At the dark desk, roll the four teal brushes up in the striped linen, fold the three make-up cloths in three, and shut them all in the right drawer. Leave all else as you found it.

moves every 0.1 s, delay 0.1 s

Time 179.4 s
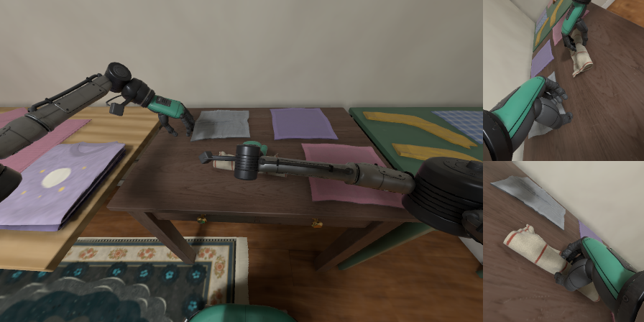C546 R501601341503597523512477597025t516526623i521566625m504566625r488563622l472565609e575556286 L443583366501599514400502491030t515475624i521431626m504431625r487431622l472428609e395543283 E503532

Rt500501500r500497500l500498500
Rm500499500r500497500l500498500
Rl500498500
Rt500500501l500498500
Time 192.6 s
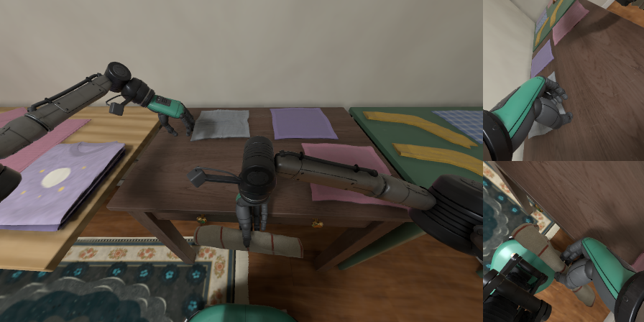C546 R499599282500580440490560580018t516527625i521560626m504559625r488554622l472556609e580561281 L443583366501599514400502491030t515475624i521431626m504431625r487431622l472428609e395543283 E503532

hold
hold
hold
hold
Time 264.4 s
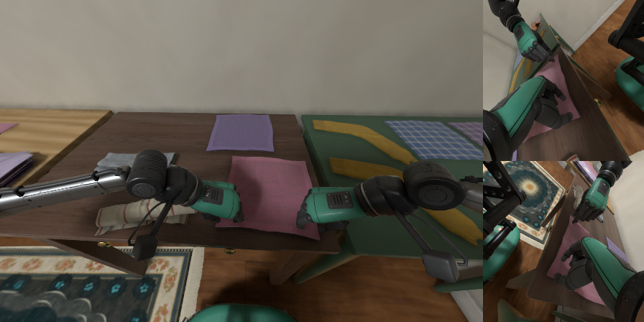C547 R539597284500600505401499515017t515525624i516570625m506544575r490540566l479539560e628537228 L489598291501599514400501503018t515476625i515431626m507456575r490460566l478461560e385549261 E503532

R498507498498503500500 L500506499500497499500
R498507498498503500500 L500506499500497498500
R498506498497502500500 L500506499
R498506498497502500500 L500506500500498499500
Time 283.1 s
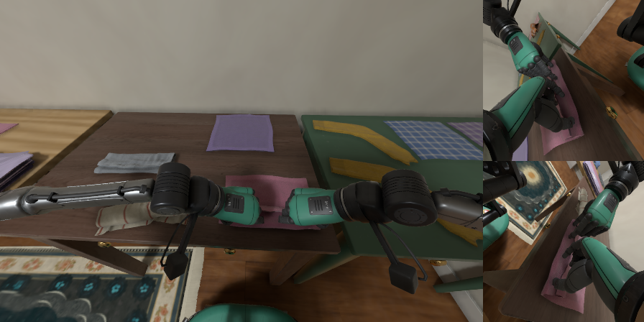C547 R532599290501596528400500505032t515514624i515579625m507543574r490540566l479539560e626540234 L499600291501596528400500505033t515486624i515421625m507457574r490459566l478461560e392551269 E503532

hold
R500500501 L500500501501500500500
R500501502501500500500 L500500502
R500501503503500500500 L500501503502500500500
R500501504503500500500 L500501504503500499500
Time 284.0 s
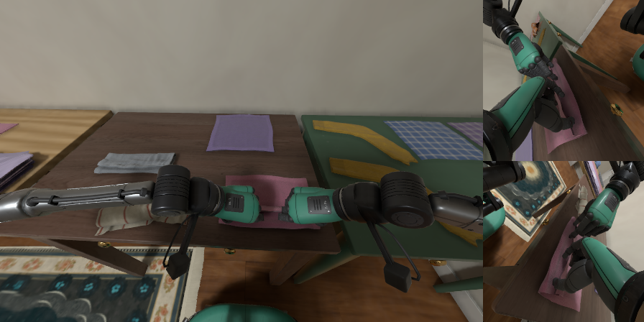C547 R532600292502594534400500505032t515514624i515579625m507543574r490540566l479539560e626540234 L500600294502594534400500505033t515486624i515421625m507457574r490459566l478461560e392552269 E503532

R500498507504500500500 L501498507504500500500
R500497509504500500500 L501497509504500500500
R501496511501500500500 L500496511501500500500
R501495511498500500500 L500495511498500500500
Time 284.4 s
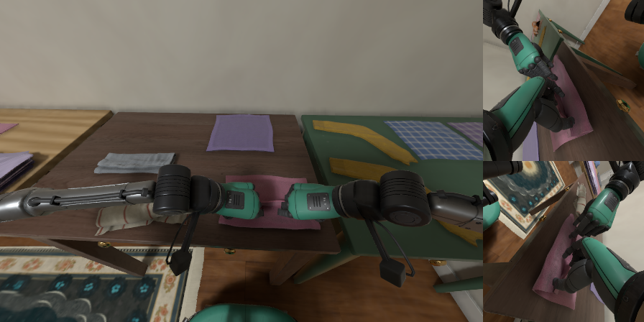C547 R532599296502592539400500505032t515514624i515579625m507543574r490540566l479539560e626540234 L500599297502592539400500505033t515486624i515421625m507457574r490459566l478461560e392552269 E503532

R500495510496500500500 L501495510497500500500
R500497508496500500500e498497509 L501497508496500500500
R500498506496500500500 L500499506496500500500
R500499505497500500500 L500499506496500500500
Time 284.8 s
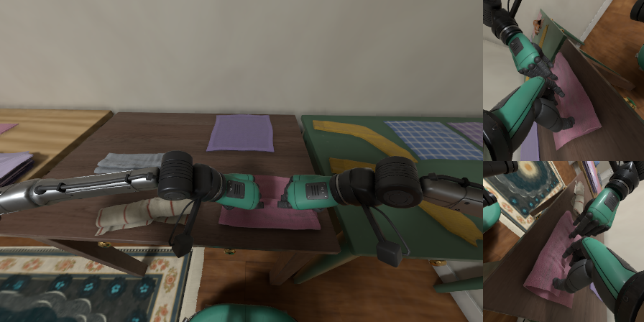C547 R532598299502594534400500505032t515514624i515579625m507543574r490540566l479539560e625540238 L500598301502594534400500505033t515486624i515421625m507457574r490459566l478461560e393551270 E503532

R500499505496500501500 L500500505496500500500
R500499505496500501500 L500499505496500500500
R501499504496500500500 L500499504496500500500
R500500503496500500500 L501499504496500500500
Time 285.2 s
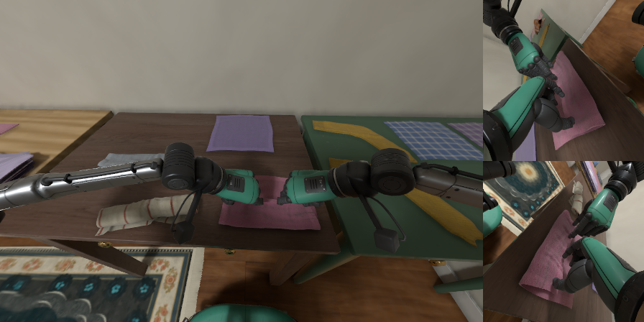C547 R532598301501596529400500505032t515514624i515579625m507543574r490540566l479539560e624540241 L500598303502596529400500505033t515486624i515421625m507457574r490459566l478461560e394550271 E503532

R500499504496500500500 L501500503496500501500
R500499504496500500500 L500500504496500501500
R501500504496500500500 L500500504496500500500
R500500504496500501500 L500500504496500500500
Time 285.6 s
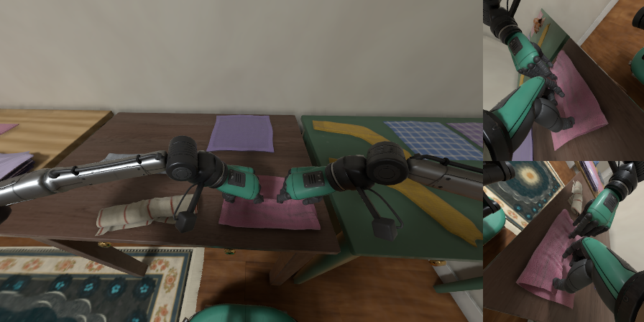C547 R532598303502597523400500505032t515514624i515579625m507543574r490540566l479539560e623540243 L500598305501597523400500505033t515486624i515421625m507457574r490459566l478461560e395550273 E503532

R500501503496500501500 L500501503496500500500
R500501503496500500500 L500501503496500500500
R501501503496500500500 L500502503496500500500
R500501504496500500500 L500501503496500500500
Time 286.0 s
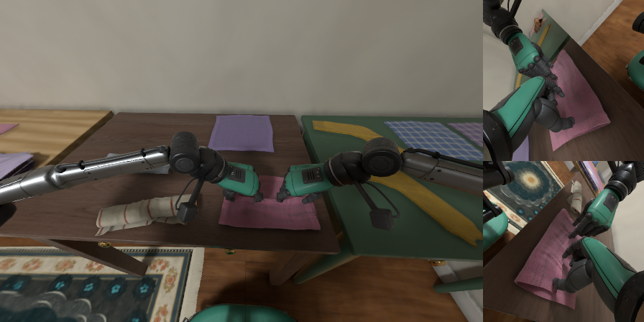C547 R532598304501598517400500505032t515514624i515579625m507543574r490540566l479539560e622541245 L500599306501598518400500505033t515486624i515421625m507457574r490459566l478461560e396550274 E503532

R500502503496500500500 L500501503496500500500
R500501503496500500500 L500501503496500500500
R500501503496500501500 L501502503496500500500
R500501503496500501500 L501501503496500501500
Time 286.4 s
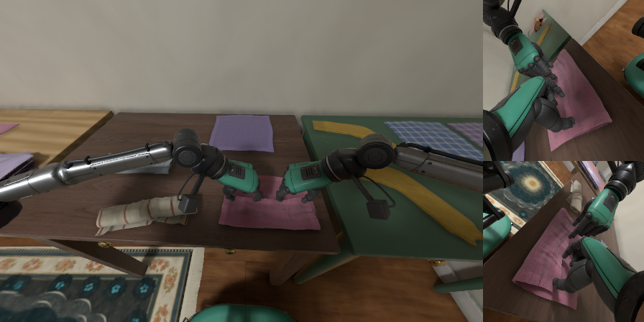C547 R532599305501599512400500505032t515514624i515579625m507543574r490540566l479539560e621542248 L500599307501599512400500505033t515486624i515421625m507457574r490459566l478461560e398551275 E503532

R500501503496500500500 L500501504496500501500
R501501503496500500500 L500501504496500500500
R500501503496500500500 L500501503496500500500
R500501503496500500500 L500501502496500500500e503498504
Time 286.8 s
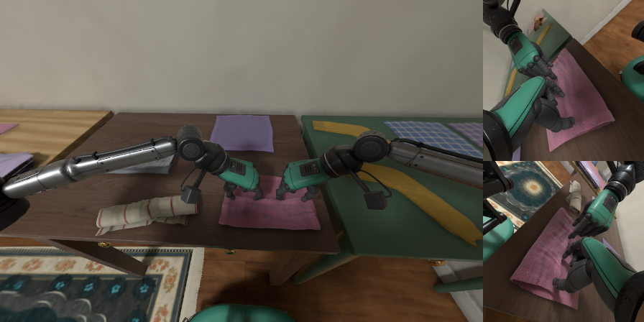C547 R533600306500600506400500505032t515514624i515579625m507543574r490540566l479539560e620542250 L500600308501600506400500505033t515486624i515421625m507457574r490459566l478461560e399551276 E503532

R500501503497500500500 L500501502496500500500
R501501502497500500500e498498504 L500501503497500500500
R500500502 L500500502498500500500
R500499501498500500500
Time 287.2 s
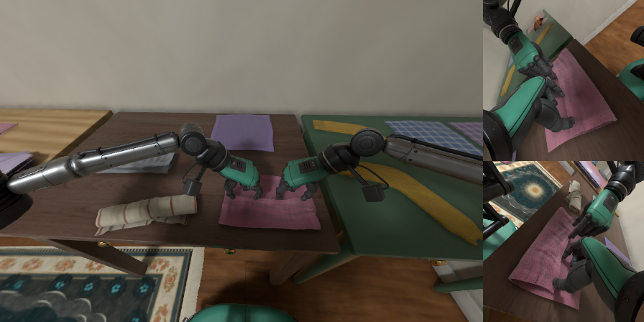C547 R533600307501600501400500505032t515514624i515579625m507543574r490540566l479539560e619543252 L500600309500600501400500505033t515486624i515421625m507457574r490459566l478461560e400551277 E503532

L500501500499500500500
R500500500
L500499500
hold
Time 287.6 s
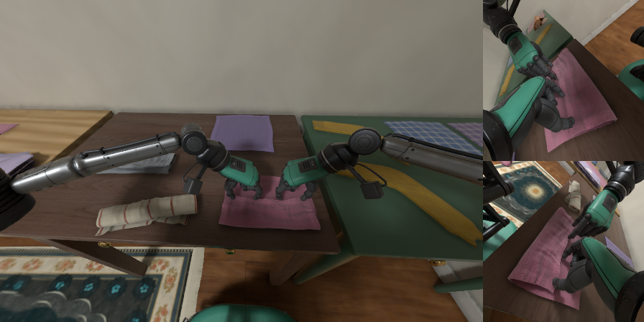C547 R533600307500600500400500505032t515514624i515579625m507543574r490540566l479539560e619542253 L500601309500600500400500505033t515486624i515421625m507457574r490459566l478461560e401551277 E503532

hold
hold
R501498502499500501500t500504500i500497500 L499498503498500500500t500497500i500503500
R503496505497500501500t500506500i500492500 L498496506496500501500t500495500i500508500
R504493509495500500500i500495500 L497494510495500501500t500495500i500505500
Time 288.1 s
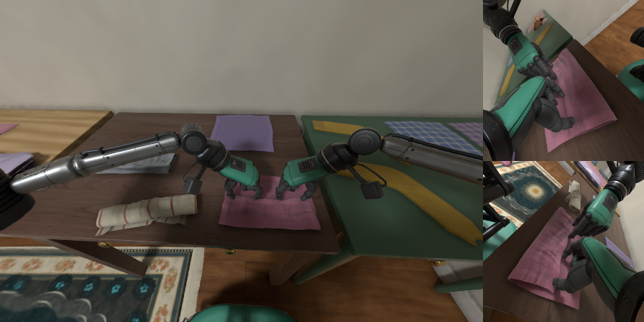C547 R533600307500600499400500505031t515515624i515579625m507543574r490540566l479539560e618542253 L500600309500600499400500505032t515485624i515421625m507457574r490459566l478461560e401551277 E503532

R505492511493500500500t500505500i500495500 L496494512493500501500t500495500i500505500
R506493512492500501500t500504500i500496500 L494494513492500500500t500496500i500504500
R507495513491500501500t500504500 L494495514491500500500t500496500
R507497512491500501500 L494497514491500501500t500499500i500501500
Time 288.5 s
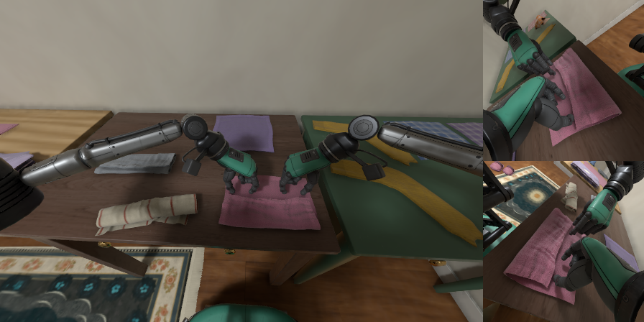C547 R535598311500600490400500505021t515521624i515572625m507543574r490540566l479539560e616542256 L499598313499600490400500505022t515479625i515428625m507457574r490459566l478461560e404551279 E503532

R506498512491499501500t501507499i501493499m500500498r500501498l500500498 L495499513491500501500t500495499i501505499m500500499l501500499
R506499511491499501500t500501500i500499500m499500500r500501500l500499500 L494499512491499501500t500498500i500501500m499500500l501500500
R506499511491499500500t500505499i500495499m500500499r500500499l500500499 L494499512491499501500t500497499i500503499
R506499511491499500500t499498500i499503500m500500501r500500501l500500501 L494499512491499501500t499500500i499499500m500500501
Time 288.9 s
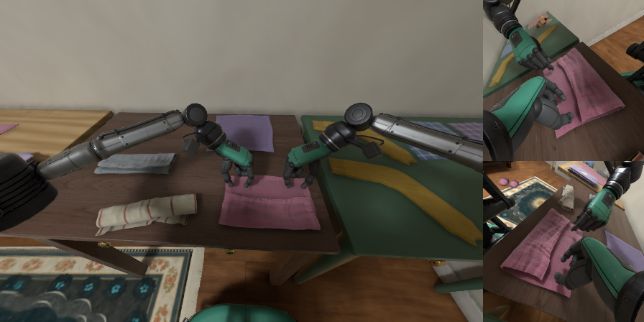C547 R537597316498597478400499504013t516526624i516567625m506543573r490540565l479539559e612544262 L496597318499597478400500504016t515475624i516432625m506457574r490459566l479461559e407551282 E503532

R506499511491499501500 L494500512491500500500
R506500511491499501500i500503501 L494500513491500500500
R506501512491499501500 L495501514491500501500
R505503512492499500500 L497503514492499501500
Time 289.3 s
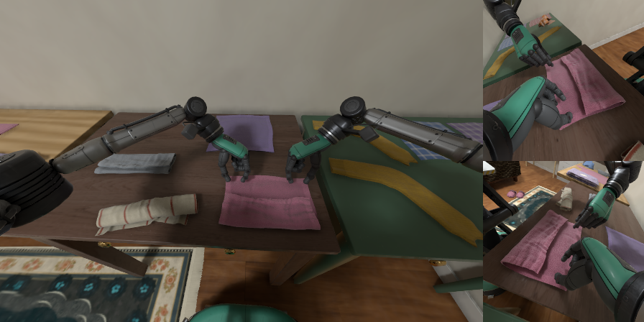C547 R540597320498594465400499502016t515525624i515569625m506543574r490540566l478539560e607545267 L494597323499594465400500504017t515475624i515431625m506457574r490459566l479461560e412552284 E503532

R504505511493500500500e486500513 L498506513493500501500
R503507509495500500500 L498508510495500500500
R502507507497500500500 L498508507497500500500
R501505503 L499504504
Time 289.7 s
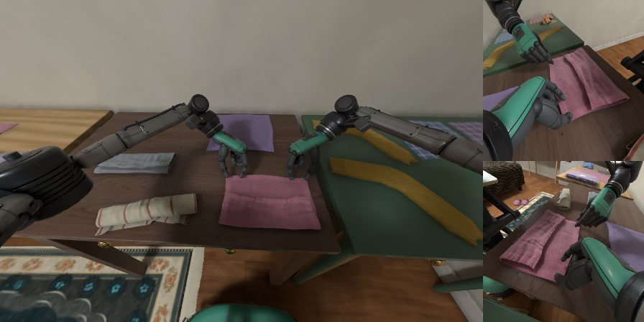C547 R541598324498590456400499502017t515525624i515570626m506543574r490540566l478539560e601545273 L492598328498590456400500503017t515475624i515431625m506457574r490459566l479461560e419553287 E503532

R500502500500500500500 L500501501
hold
hold
hold
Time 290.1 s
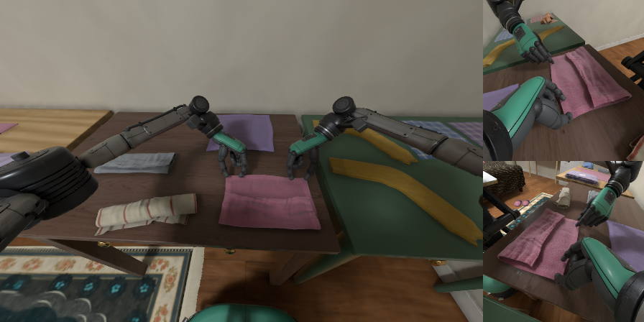C547 R542599325498589455400499502017t515525624i515570626m506543574r490540566l478539560e600546274 L492600329498589455400500503017t515475624i515431625m506457574r490459566l479461560e420553288 E503532

R500501500 L500502500
R500502500500500501500 L500503500e501497501
R500503501 L500504500
R500503501500500501500 L500503500
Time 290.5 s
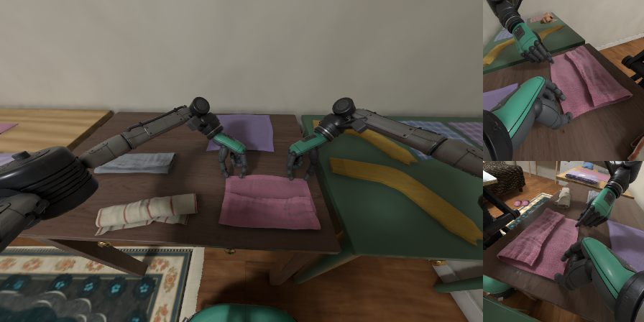C547 R542600325497589455400498502017t515525624i515570626m506543574r490540566l478539560e600546274 L492601329498589455400500503017t515475624i515431625m506457574r490459566l479461560e420553288 E503532

R500504500500500501500 L501504499
R499504500 L501504500
R500502500500500501500
hold
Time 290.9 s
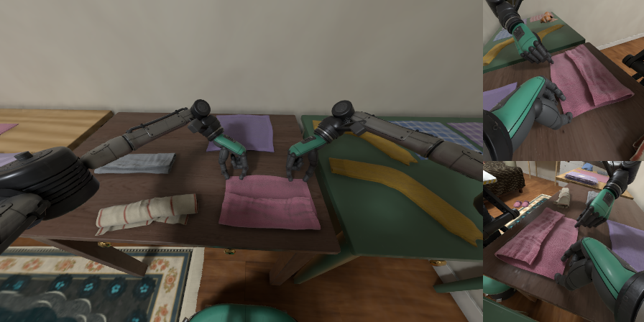C547 R541602325496589455400497502017t515525624i515570626m506543574r490540566l478539560e599547274 L493602329498589455400500503017t515475624i515431625m506457574r490459566l479461560e421553288 E503532

Li500499501
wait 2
R500501499 L500501499
R500502499 L500502499t500501501
hold
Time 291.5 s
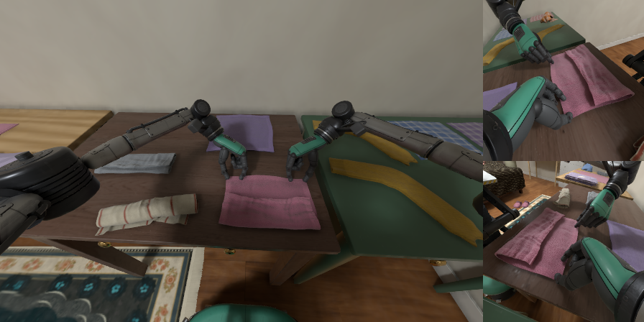C547 R542602325496589455400496502017t515525624i515570626m506543574r490540566l478539560e599547274 L493602329498589455400500503017t515475624i515431626m506457574r490459566l479461560e421553288 E503532

hold
Li499498500
hold
Rt500499501
hold
R500501500i499499500
Ri499499499
R500502500 Lt499501499
Rt500499500
hold
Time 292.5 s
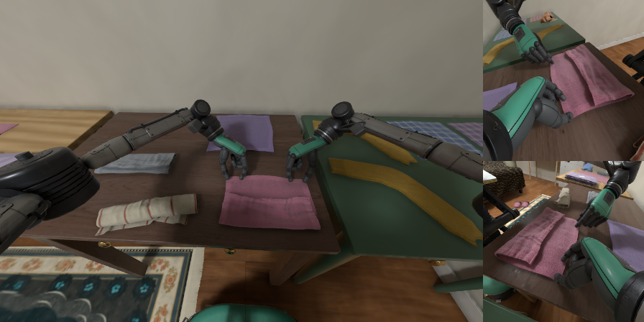C547 R541603325496589455400496502016t515524625i515569625m506543574r490540566l478539560e599548274 L493602329498589455400500503017t515475624i515431625m506457574r490459566l479461560e421553288 E503532

R500501500 Li499498500
Rt500504500i500499501 Lt500499500i500502500
R499501500t500506500i500497501 L501502500t500497500i500504500
R497501500 L502502500
R496501500t499506500i500494500 L503502499t499497500i500505500
R496501500t499505500i501493500 L503502499t499497500i500505500
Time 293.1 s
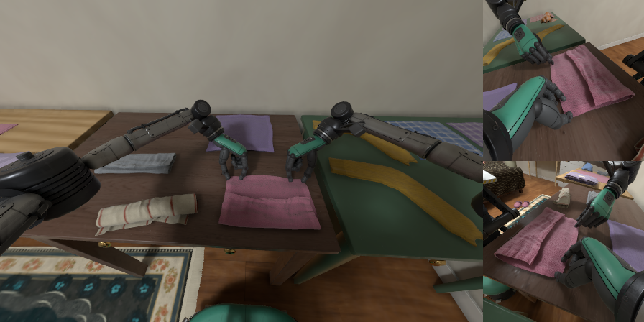C547 R541602325496589455400496502011t516529625i515567626m506543574r490540566l478539560e599548274 L493602329498589455400500503014t516474624i515434625m506457574r490459566l479461560e421553288 E503532

R496501500t499506500i501494500 L503502499i500505500
R497502500t499506500i501493500 L503502500t500497500i501505500
R497502500t499506499i501493499 L503502500t500497500i501505500
R497501500t499506499i501493499 L503502499t500497500i501505500
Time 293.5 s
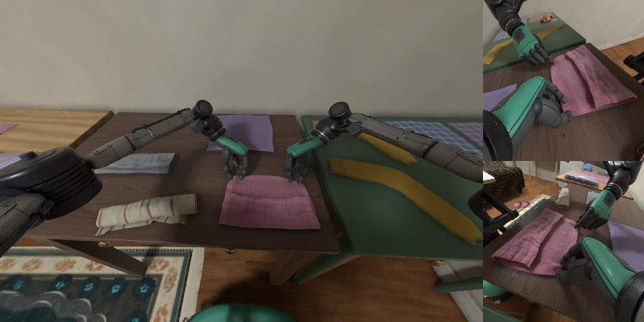C547 R539603325496589455400496502002t516534625i516560626m506543574r490540566l478539560e598548274 L494602329499589455400500503009t515472624i516439625m506457574r490459566l479461560e422553288 E503532

R497501500t499506499i501493499 L503502499t499496500i500505500
R497501500 L503502499i500505500
Rt499506499i500494499 Lt499496500i500505500
Rt499501499 Lt499496500i501505499
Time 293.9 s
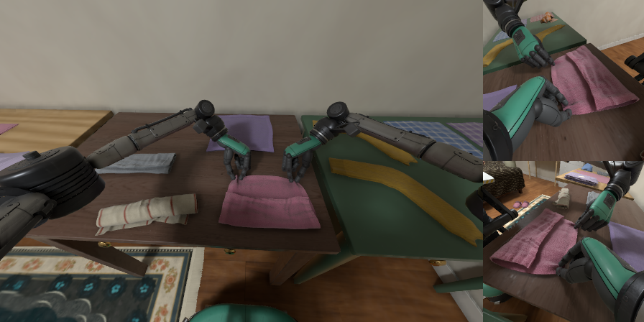C547 R538603325496589455400496502000t516537625i517555626m506543574r490540566l478539560e598548275 L496602329498589455400500503002t516468624i516445626m506457574r490459566l479461560e423554289 E503532

Ri501494498 Lt499496500i501506499
Rt500507498 Lt499495500
Rt500512497i501492497m500500498r500500498l501500498 Lt499495500
Rt500516495i502488495m500500497r500500497 Lt499497499i500503499
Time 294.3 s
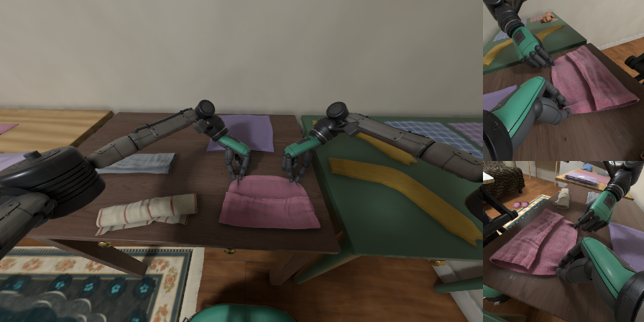C547 R538603325496589455400496502000t516536625i517553626m506543574r490540566l478539560e598548275 L496602329498589455400500503000t516466625i517448626m506457574r490459566l479461560e423554289 E503532

Ri502487495m500500497l501500497 Lt499492497i501508497m500500499r500500499l500500499
Rm500500497r500500497 L501502499t500488496i502513496m500500497r500500497l500500497
Rm500500497r500500497l501500497 Lt500486496i502514495l501500497
Rm500500497 Lm500500497r500500497
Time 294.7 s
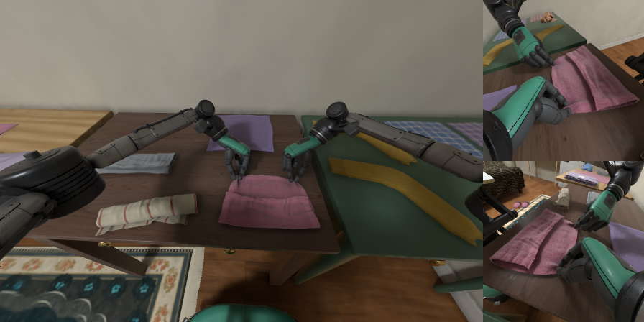C547 R538603325496589455400496502000t516538625i516553626m506543571r490540563l479539557e598548275 L496602329498589455400500503000t516465625i517448626m506457573r490459565l479461558e423554289 E503532

Rm500500497r500500497l500500498 Lm500500497r500500497l501499497
Rm500500497l500500498 Lm500500497
Rm500500497r500501497l500500498 Lt500485495m500500497r500500497l500500498
Rm500500497l500501498 Lm500500497r500500497l500500498
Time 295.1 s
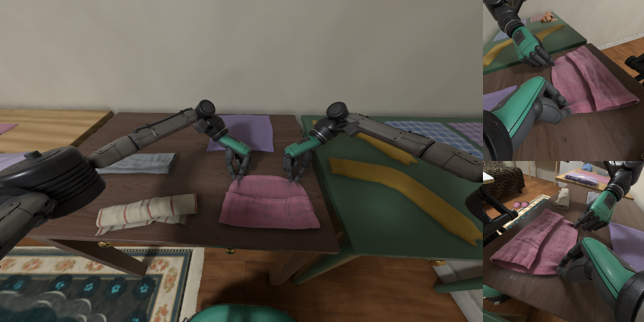C547 R538603325496589454400496502000t516538625i516553626m506543566r490540559l479539554e598548275 L496602329498589455400500503000t516466625i517449625m506457569r490459561l479460555e423554289 E503532

Rr500501498 Lm500500497l500500498
R500500500m500501498r500501498l500501499 L499500499m500500497r500499498
R501497499l500501499 L498497499m500500497l500499499
R502493498m500501499r499501499 L497494499m500499498r499499498l500499499
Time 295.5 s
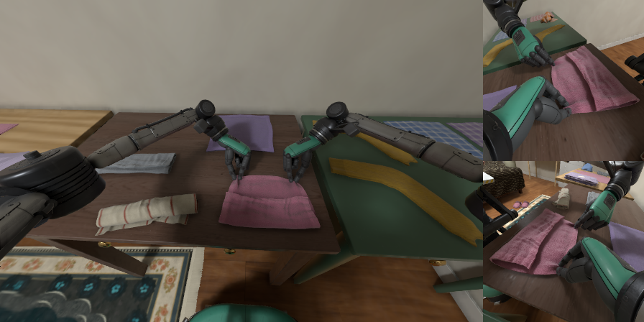C547 R538602325496589454400496502000t516538625i516553626m506544564r490541557l478540552e598548275 L496602329498589455400499503000t516466625i517449625m507456565r490459558l479460552e423553289 E503532

R503491498r499502499l500501499 L496492498m500499498
R503491498 L497491498m500499499r499499499l500499499
R503491498 L497491498
R502493499 L498492499r500498499
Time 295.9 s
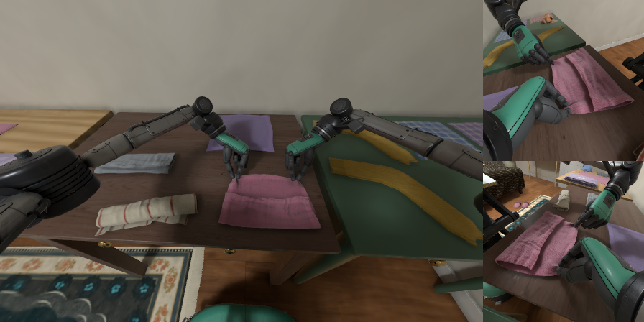C547 R539599324496589455400496502000t515538625i516554626m506545563r490543556l478542551e599547274 L495599328498589455400500503000t516466625i517449625m506455563r490458556l478459551e421553288 E503532

hold
Rt501514495
hold
hold
R501497498501500499500 L499497498501500500500
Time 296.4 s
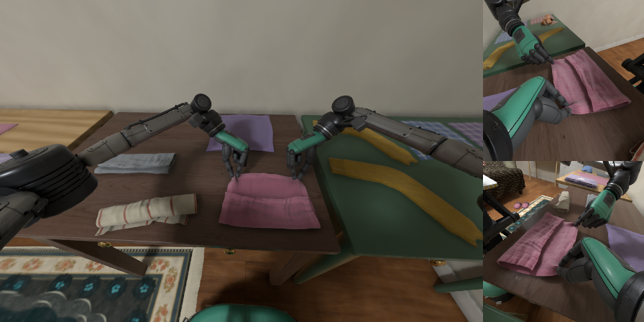C547 R539598324496589455400496502000t515539625i516554626m506545563r490543556l478542551e600546273 L494598328498589455400500503000t516466625i517449625m506455563r490457556l478459551e420552288 E503532

R501493495503501499500 L499494496503500500500
R501488493505501498500 L498489493505500500500
R500486491506501498500 L498487491506500500500
R500486491506502498500 L498487490506500500500
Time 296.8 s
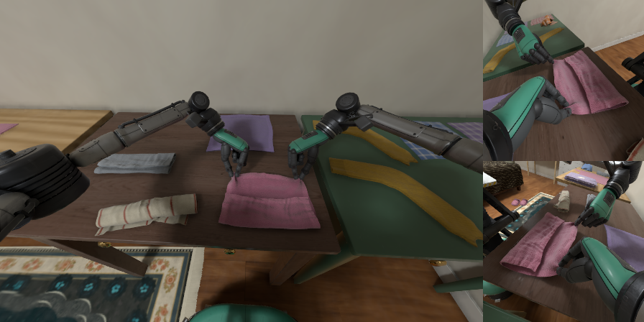C547 R540595323497591459400498503000t515539625i516553626m506545563r490543556l478542551e603545271 L494595326498591459400500503000t516466625i517449625m506455563r490457556l478459551e418551287 E503532

R501488490507502498500e516489487 L498488490507500500500
R501490490508501498500 L499489490508500500500e483492494
R501491490508500499500 L498490490508500500500
R500492490508500499500 L499492490508500499500
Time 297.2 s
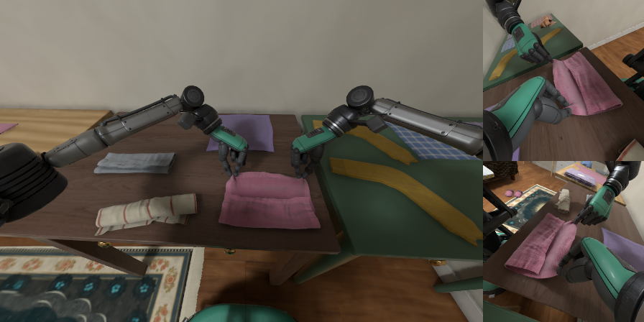C547 R540590319499595469400500505000t515539625i516553626m506545563r490543556l478542551e609541266 L493590323498595469400499503000t516466625i517449625m506455563r490457556l478459551e411549284 E503532

R500492490508500500500 L499493489508500499500
R499493490508500500500 L499494489508500500500
R499495490508500500500 L499495490508500500500
R499496489508500499500 L499496490508500499500
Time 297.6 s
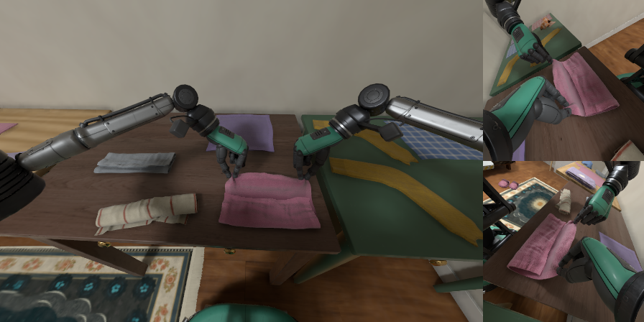C547 R540587316499598480400500505000t515539625i516553626m506545563r490543556l478542551e614539260 L493588319499598480400499503000t516466625i517449625m506455563r490457556l478459551e405547281 E503532

R499497489508500499500 L499497490508500499500
R499498489508500499500 L500497489508500500500
R500498490508500500500 L500498489508500500500
R500499490508500500500 L499499489508500500500
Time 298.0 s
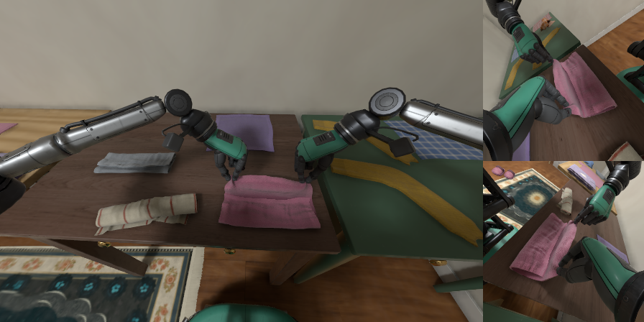C547 R540587312500600491400500505000t515539625i516553626m506545563r490543556l478542551e618538255 L493587315499600492400500503000t516466625i517449625m506455563r490457556l478459551e400546278 E503532

R499499489508500500500 L499499490508500499500
R499499488507500499500 L499499489508500499500
R500499489508500499500 L499499489508500499500
R500500489508500499500 L499500488508500500500
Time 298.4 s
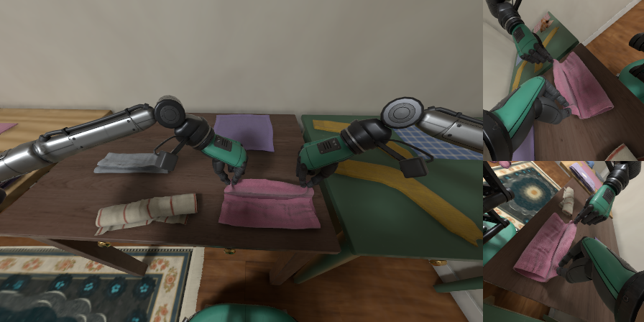C547 R539586308500600502400500505000t515539625i516553626m506545563r490543556l478542551e621538248 L493586311500600503400500503000t516466625i517449625m506455563r490457556l478459551e396545275 E503532

R500501488508500499500 L499500488508500500500e491495492
R499502488508500500500 L499501488508500500500e491495491
R499502488508500500500 L499502489508500499500e491497491
R499503488508500499500 L499504488508500499500
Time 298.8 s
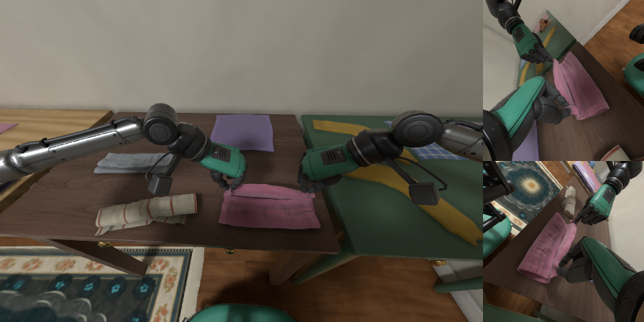C547 R539587304501599514400500505000t515539625i516553626m506545563r490543556l478542551e624537242 L492587307500599514400500503000t516466625i517449625m506455563r490457556l478459551e392544271 E503532

R500505487508500499500 L499505487508500500500
R500505488508500499500 L499505487508500500500
R500506487508500500500 L499506487508500500500
R499507487507500500500 L499507487507500500500
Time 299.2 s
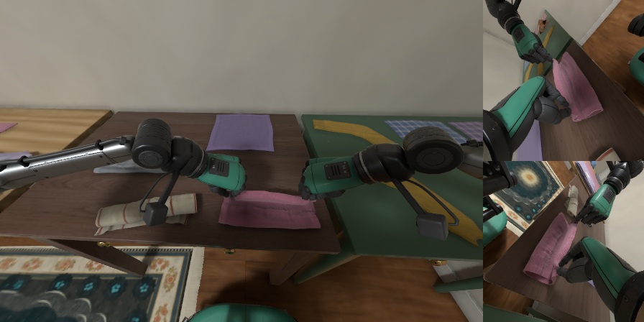C547 R539588299502597525400500505000t515539625i516553626m506545563r490543556l478542551e626536235 L492589303501597525400500503000t516466625i517449625m506455563r490457556l478459551e389544267 E503532

R499508487505500499500 L499507488505500500500
R499507489503500499500 L500506489503500500500
R500505492502500500500 L500504492502500500500
R500502495 L500502495
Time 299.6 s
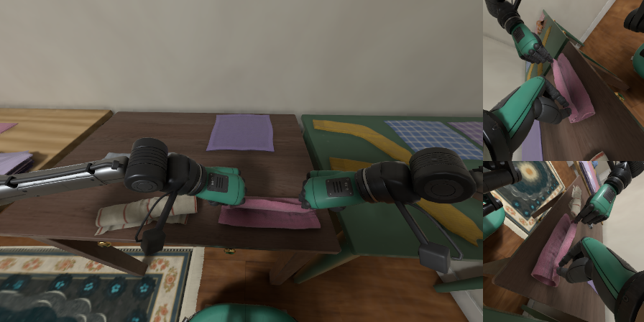C547 R539591295502595532400500505000t515539625i516553626m506545563r490543556l478542551e628536229 L492591298501595532400500503000t516466625i517449625m506455563r490457556l478459551e387545264 E503532

hold
hold
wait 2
R500501499 L500500498
R500501497499500500500t500506498i501495498m500500502r500498502l500499501 L500501497499500500500t500492497i501504498m500500503r500501502l500501501
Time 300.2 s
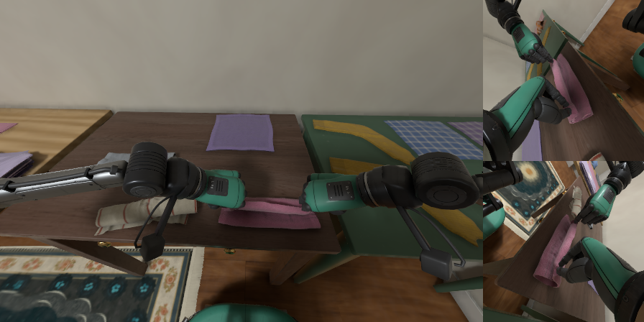C547 R539591294502595532400500505000t515539625i516553626m506545563r490543556l478542551e628536228 L492592297501595532400500503000t516466625i517449625m506455563r490457556l478459551e386545264 E503532

R500502496498500500500t500493500i500508500m500499504r500499504l501499503 L499502496t499504499i499489501m500500506r500501503l501501503
R500501496t500485500i499516500m500499509r500498509l501498508 L499502497498500500500t499511499i498481500m500501510r500502506l501502507
R500501497498500500500t500484500i499517500m500499505r500499505l501499505 L500501496t499513500i498481499m500501508
R500501497t500489500i499511500 L500501497498500500500t500509500i499488499
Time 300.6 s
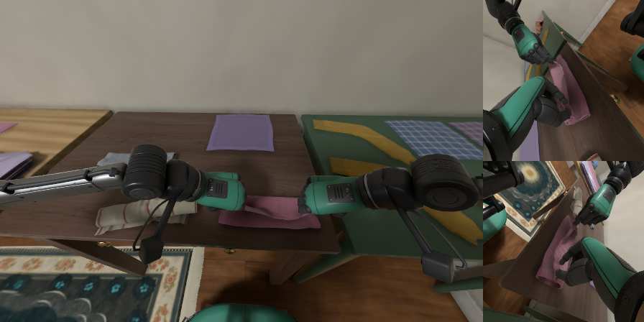C547 R539592292502595531400500505009t515530625i516564626m507544570r490541562l479540556e628536227 L492592296501595530400500503010t515471624i515436626m507456571r490459561l479461556e386545263 E503532

R500501498m500500502r500500502l500500502 Li500496500r500500502l500500502
Rt500499500 Lr500500502l500500502
Lt500500501i500501500r500500502
Rt500501500m500500502r500500502 Lr500500502
Rl501500501 Lt500499500
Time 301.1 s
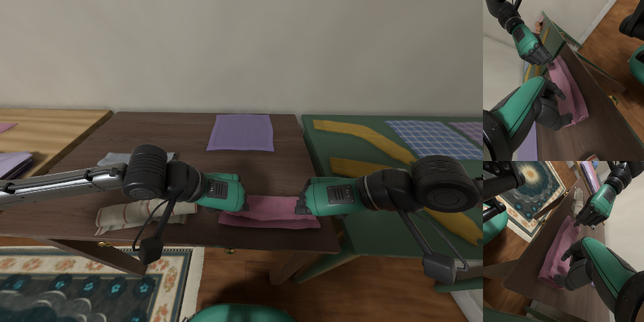C547 R539592292502596530400500505020t515523625i515571626m507543572r490541565l478539559e628536227 L492593295501596529400500503020t515477624i515429625m507457574r490459564l478461559e386545263 E503532

Rr500499501 Lr500501501
Lr500501501
R500499499499500500500 L500500499
R500499498498500500500 L500500497499500500500
R499500497497500500500 L500500496497500500500
R499500496496500500500 L500499495496500500500
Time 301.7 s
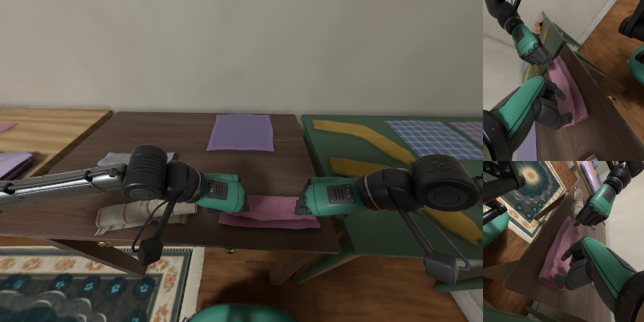C547 R539592291502596528400500505019t515523625i515571626m507543574r490540566l479539560e628536227 L492593295501596528400500503019t515476624i515430625m507457574r490460566l479461560e386545263 E503532

R500499495496500500500 L500499496496500500500
R500499495495500501500 L500499495495500500500
R500499495495500501500 L499499495495500500500
R499500495494500501500 L500499496494501501500
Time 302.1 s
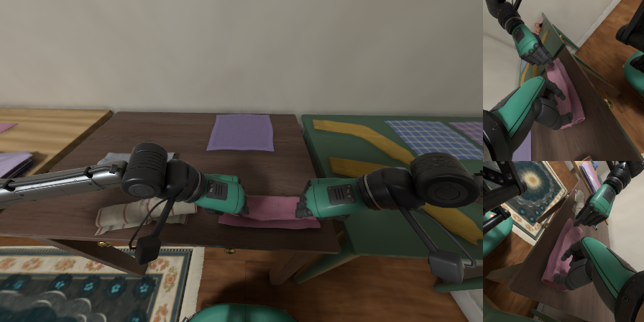C547 R539592289501598522400500505019t515523625i515571626m507543574r490540566l479539560e628536228 L492593293501598522400501503019t515476624i515430625m507457574r490460566l479461560e386545264 E503532

R499499496495500500500 L500499497494500501500
R500498498495500500500 L500499498494500500500
R500496499495500500500 L499497498495500500500
R500494499494500501500 L499494498495500500500
